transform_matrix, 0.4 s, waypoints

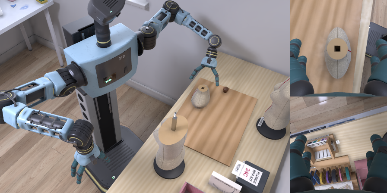R 409 -345 1053, 0 0 -100, 0 100 0, 112, tips 19 -66 131, 19 66 131, -19 66 131, -19 -66 131. L 323 434 936, 29 -57 -77, -89 -45 0, 112, tips 19 73 127, 19 -73 127, -19 -73 127, -19 73 127. Base. Camera 924 -525 1996, -51 45 -74, 66 75 0
right matrix: -1.000 0.001 -0.002 0.409 0.001 1.000 0.000 -0.345 0.002 0.000 -1.000 1.053; gripper: 0.112; thumb: 0.019 -0.066 0.131; index: 0.019 0.066 0.131; middle: -0.019 0.066 0.131; ring: -0.019 -0.066 0.131
left matrix: 0.347 -0.892 0.291 0.323 -0.682 -0.453 -0.574 0.434 0.644 0.000 -0.765 0.936; gripper: 0.112; thumb: 0.019 0.073 0.127; index: 0.019 -0.073 0.127; middle: -0.019 -0.073 0.127; ring: -0.019 0.073 0.127
base: 0.000 0.000 0.000

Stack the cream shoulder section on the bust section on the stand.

right matrix: -1.000 0.001 -0.001 0.409 0.001 1.000 0.000 -0.345 0.001 0.000 -1.000 1.053
left matrix: 0.350 -0.891 0.291 0.317 -0.683 -0.455 -0.571 0.452 0.641 0.001 -0.768 0.927; middle: -0.019 -0.074 0.127; ring: -0.019 0.074 0.127
